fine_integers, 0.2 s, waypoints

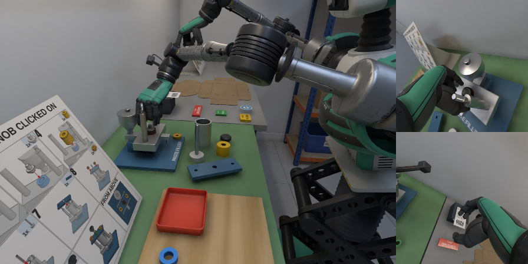R 590 -213 271, 0 0 -100, 100 -5 0, 42, tips 15 18 124, 24 75 125, 6 76 125, -10 40 66, -22 39 59. L 643 63 107, 2 3 -100, -44 -90 -3, 26, tips 15 -18 124, 15 -74 125, 6 -44 74, -10 -40 66, -22 -39 59. Base. Camera 358 685 422, 19 -87 -46, -98 -22 2
59003,-21264,27093,22749,21605,-10,4226,1501,1826,12416,2395,7548,12513,633,7554,12503,-1022,4029,6605,-2156,3879,5943,64337,6282,10747,-30314,6964,-171,2585,1515,-1816,12430,1525,-7447,12542,602,-4353,7386,-991,-4021,6596,-2167,-3939,5908,0,0,0

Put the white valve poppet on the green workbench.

58997,-21266,27099,22755,21593,-37,4212,1493,1802,12407,2409,7585,12542,624,7603,12509,-1032,4085,6558,-2116,3936,5856,64282,6325,10700,-30314,6962,-167,2059,1515,-2215,12430,1525,-6947,12542,601,-4366,7357,-996,-4021,6581,-2143,-3944,5874,2,3,-1
